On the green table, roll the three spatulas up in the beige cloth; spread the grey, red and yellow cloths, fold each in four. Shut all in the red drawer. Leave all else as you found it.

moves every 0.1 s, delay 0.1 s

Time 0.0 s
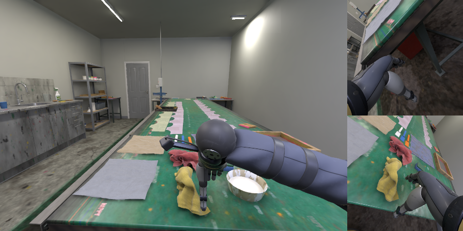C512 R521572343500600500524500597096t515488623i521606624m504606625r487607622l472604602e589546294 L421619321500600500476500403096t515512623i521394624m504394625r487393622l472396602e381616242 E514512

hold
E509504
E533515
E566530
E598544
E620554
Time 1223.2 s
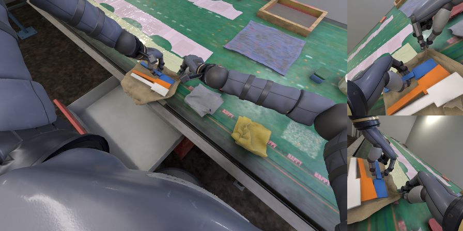C562 R509619370469589532478460589000t513539625i525548625m503546625r490543556l478542551e596575286 L480622375501600499437500422014t515468624i523439625m506439625r490460558l479460553e418514331 E522562

L501499500
L502499501
L503498503499500501500t500491497r500498499l500500499
L503496503
L503495502
L501494501500499499500
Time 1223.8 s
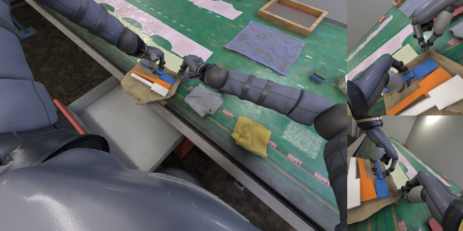C562 R509619370469589532478460589000t513539625i525548625m503546625r490543556l478542551e596575286 L481621375501600498437499422014t515468624i523439625m506439625r490458556l478458551e421512331 E522562

L500493501
L500492500
L501491499499499500500
L501492499
L500494500
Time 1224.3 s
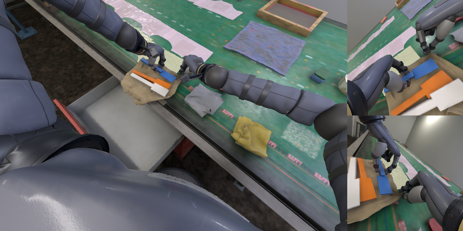C562 R510619370469589532478460589000t513539625i525548625m503546625r490543556l478542551e596575286 L482617376502600498439499421014t515468624i523440625m506439625r490457556l478459551e423508329 E522562

L500497500500500499500
hold
hold
hold
R503500501 L500499498500499500500
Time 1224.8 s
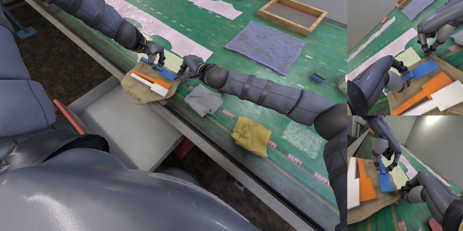C562 R510619370469589532478460589000t513539625i525548625m503546625r490543556l478542551e596575286 L482616376502600498439500421014t515468624i523440625m506439625r490457556l478459551e423507329 E522562

R505500502500499500500 L499499497
R507500503 L499499496500498500500
R508500504 L499499496500498500500
R509500504499500500500 L499499495500498499500
R510500504 L499499495500498499500
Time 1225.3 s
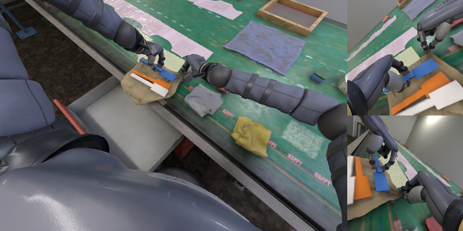C562 R512619371468589532477460589000t513539625i525548625m503546625r490543556l478542551e597574286 L481615374503600498441500419014t515468624i523440625m506439625r490457556l478459551e422507328 E522562

R509500505499500499500e503490501 L498499495500498500500
R509501504e502490502 L498499495499498500500
R510501504 L499499495499497500500e492503498
R510500504499499500500 L499498495500497500500
R508500503 L499499496
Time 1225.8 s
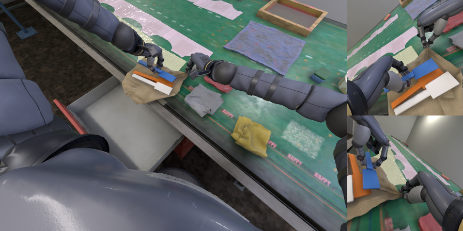C562 R517620374469590530477462590000t513539625i525548625m502546625r490543556l478542551e598570286 L481615372504600497445499417014t515468624i523440625m506439625r490457556l478459551e418508327 E522562

R505500502 L499499497500499499500
R503501501 Le494504499
R501500501
hold
hold
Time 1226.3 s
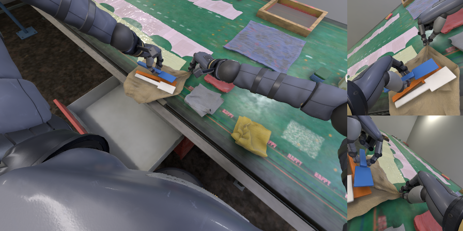C562 R520620375469590529476463590000t513539625i525548625m502546625r490543556l478542551e599568286 L480614370505600497446500416014t515468624i523440625m506439625r490457556l478459551e414509326 E522562

hold
L500500497500499500500
L499500493500497500500
L499499490500495500500
L499499488500495500500
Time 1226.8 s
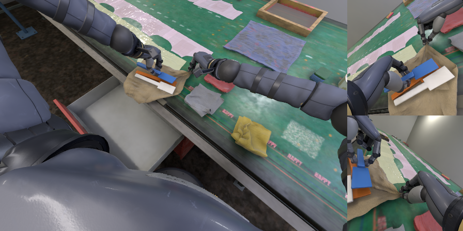C562 R520620375469590529476463590000t513539625i525548625m502546625r490543556l478542551e599568286 L480615368505600497449500414014t515468624i523440625m506439625r490457556l478459551e413510326 E522562

L499500489500495500500
L498501490500495500500
L498501491500496500500
L499501493500497500500
L500502495500498500500
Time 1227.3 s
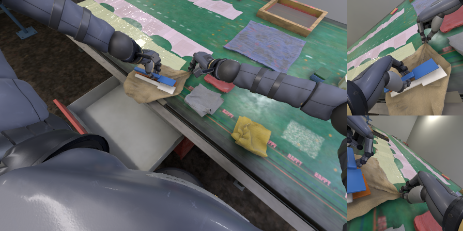C562 R520620375469590529476463590000t513539625i525548625m502546625r490543556l478542551e599568286 L479615363505600498457500410014t515468624i523440625m506439625r490457556l478459551e409512325 E522562

L500504496500498500500
L499505497
L500506498
hold
hold
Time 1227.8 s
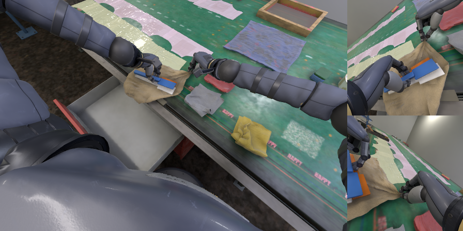C562 R520620375469590529476463590000t513539625i525548625m502546625r490543556l478542551e599568286 L479617361505600498459500409014t515468624i523440625m506439625r490457556l478459551e408515326 E522562

hold
L499500500499499500500t500493499m500503499
Lt500497500i500502500m500501500
Lt500501500i500499500m500499500
Lt500502500i500498500m500498500
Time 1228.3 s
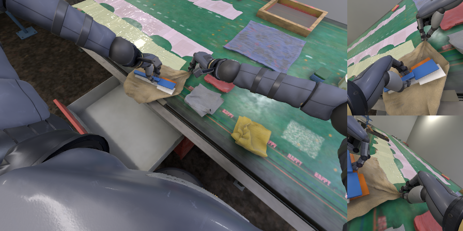C562 R520620375469590529476463590000t513539625i525548625m502546625r490543556l478542551e599568286 L479617361505600497460499408015t514469624i523439626m506439625r490457556l478459551e408515326 E522562

Lt500503500i500496500m500497500
Lt500504500i500495500m500496500
Lt501505500i500492500m500493500r500501502l500501501
Lt501504500r500502506l501502505
L500499500r500501505l500501504
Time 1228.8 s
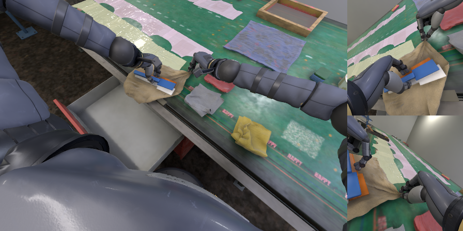C562 R520620375469590529476463590000t513539625i525548625m502546625r490543556l478542551e599568286 L479617361505600497460499408028t515475624i523432626m506432625r490458557l478459551e408515326 E522562

L500493500500502499500r500501503l500500504
L499487502500504499500t500501500r500500502l501501504
L497484504500506499500r500500502l501501504
L497485506500508499500r500500502
L496491509500510500500r500500502
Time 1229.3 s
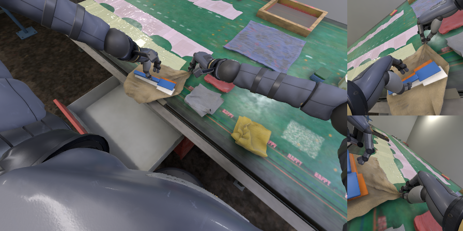C562 R520620375469590529476463590000t513539625i525548625m502546625r490543556l478542551e599568286 L478611363507600497452500412032t515476624i523429626m506430625r490459563l479461559e407509322 E522562

L495496512500511500500r500500502l500500501
L494498514500512500500r500500502
L494498516500513500500
L493499518500514500500r500501501
L493499521500514500500
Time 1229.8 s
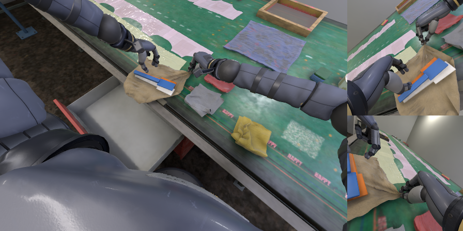C562 R520620375469590529476463590000t513539625i525548625m502546625r490543556l478542551e599568286 L475610370506600495434500425032t515476624i523429626m506430625r490459565l478461560e414503321 E522562

L492499523500515500500e521498509
L491499525500517500500e514506511
L490500527500518500500e508513513
L491500527500518500500e502518514
L492500523500515500500e498519513
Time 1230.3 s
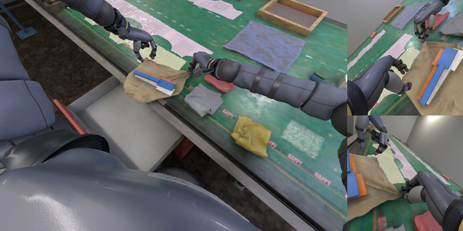C562 R520620375469590529476463590000t513539625i525548625m502546625r490543556l478542551e599568286 L470609384504600494414500449032t515476624i523429626m506430625r490460566l478461560e424503327 E522562

L493500518500511500500e496517510
L496500510500506500500
hold
L500499499
hold
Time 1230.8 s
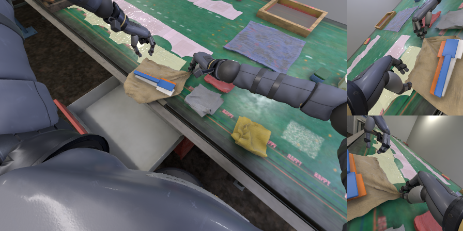C562 R520620375469590529476463590000t513539625i525548625m502546625r490543556l478542551e599569286 L467610391502600493407500462032t515476624i523429626m506430625r490460566l478461560e423511331 E522562

hold
hold
L500501502501496499500t500499500i500501500m500501500e494502498
L500501504502491499500e489502496
L500503505503486500500e487501495
L500504506504484500500e489501496
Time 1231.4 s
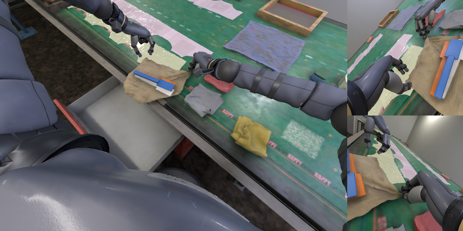C562 R520620375469590529476463590000t513539625i525548625m502546625r490543556l478542551e599568286 L467610391504600495410501456031t515476624i523430626m506431625r490460566l478461560e421511330 E522562

L500506505504484500500
L500507505503485500500
L500509504503487500500
L501510504502488500500
L500510503502490500500
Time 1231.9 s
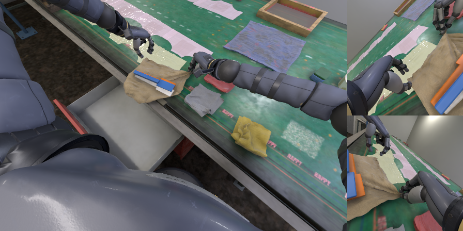C562 R520620375469590529476463590000t513539625i525548625m502546625r490543556l478542551e599568286 L467614395504600502427505432030t515475624i523430626m506431625r490460566l478461560e418512330 E522562

L501510502501492500500
L501511502501493500500
L501513501500494500500
L500512501500496500500
L500509501500497500500
